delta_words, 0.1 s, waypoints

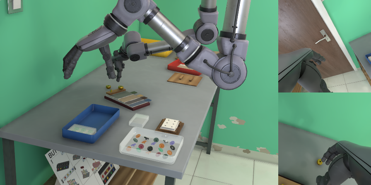R -80 553 1654, 1 100 1, -62 0 78, 38, tips 15 20 124, 23 73 126, 5 74 126, -11 40 66, -27 38 59. L -110 309 944, 0 100 0, 100 0 0, 96, tips 15 12 123, 26 -105 124, 5 -106 125, -16 -106 122, -40 -102 103. Base. Camera 626, 2 35 94, 100 -6 0

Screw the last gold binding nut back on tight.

R left 6 away 9 ccw 10 tipleft 1 open 1t500499500i500500500m500501500r500500500l500500500 L left 1 away 1 B500500500
